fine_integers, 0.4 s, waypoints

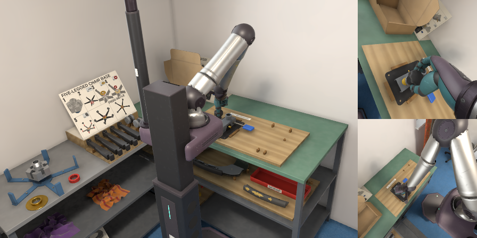R 480 167 935, -1 1 -100, 83 55 0, 42, tips 13 17 124, 24 73 125, 6 74 125, -10 42 57, -21 41 52. Base. Camera -884 -801 1853, 63 60 -49, 64 -76 -9
48014,16721,93493,-14795,-27509,-90,4191,1339,1672,12432,2409,7318,12519,606,7407,12517,-974,4154,5723,-2131,4053,5211,0,0,0

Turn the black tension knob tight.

48014,16721,93493,-26389,-17042,72,2696,1648,3886,12033,2309,6618,12419,586,6207,12215,-1053,4180,5653,-2117,4111,5158,2,7,1
